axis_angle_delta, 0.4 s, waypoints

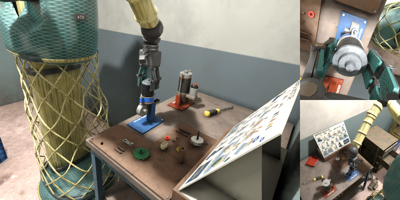R 501 124 193, -1 0 -100, -100 -1 1, 60. Base. Camera 1003 -466 490, -57 69 -43, 75 66 6

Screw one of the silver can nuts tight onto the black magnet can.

position: 0.0 0.0 0.9; rotation: -0.74 -0.66 0.11 0.2
base: 0.0 0.0 0.0
